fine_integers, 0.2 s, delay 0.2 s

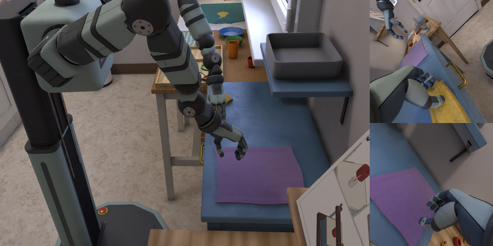R 480 -201 895, 1 0 -100, 100 5 1, 30, tips 12 18 104, 18 61 105, 3 61 106, -11 61 102. L 454 130 804, -1 0 -100, -17 99 1, 36, tips 13 -15 104, 18 -63 105, 3 -63 105, -11 -64 102. Base. Camera 408 -991 1537, -5 83 -56, 100 2 -6
48027,-20094,89531,21567,22723,24,2999,1230,1818,10447,1782,6059,10549,290,6095,10574,-1070,6091,10203,45362,12990,80395,2701,-31204,-75,3554,1275,-1515,10433,1768,-6331,10497,329,-6328,10543,-1059,-6381,10250,0,0,0

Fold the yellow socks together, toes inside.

48017,-20082,89535,21567,22723,23,3017,1235,1795,10448,1779,6065,10547,293,6088,10578,-1059,6033,10170,45320,12981,79542,2706,-31215,-78,3560,1288,-1540,10434,1765,-6302,10494,332,-6334,10539,-1056,-6340,10247,-2,-7,1
